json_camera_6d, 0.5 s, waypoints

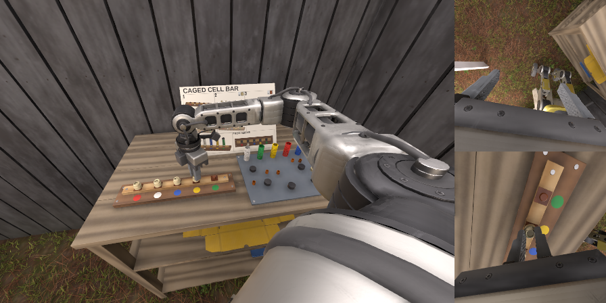R -110 80 524, 0 78 62, 67 46 -58, 18. L -446 156 -4, 0 78 62, 72 -43 54, 110. Base. Head -44 38. Camera 439, 0 -79 -62
{"right": {"position": [-0.110, 0.080, 0.524], "rotation": [0.744, -0.414, 0.525, 0.669, 0.463, -0.582], "gripper": 0.018}, "left": {"position": [-0.446, 0.156, -0.004], "rotation": [-0.693, -0.447, 0.565, 0.721, -0.430, 0.544], "gripper": 0.110}, "base": [0.000, 0.000, 0.000], "head": [-0.766, 0.669]}

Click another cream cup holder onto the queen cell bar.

{"right": {"position": [-0.110, 0.094, 0.534], "rotation": [0.740, -0.419, 0.526, 0.673, 0.457, -0.582], "gripper": 0.000}, "left": {"position": [-0.447, 0.155, -0.002], "rotation": [-0.693, -0.446, 0.566, 0.721, -0.430, 0.544], "gripper": 0.110}, "base": [0.001, 0.000, 0.000], "head": [-0.764, 0.669]}
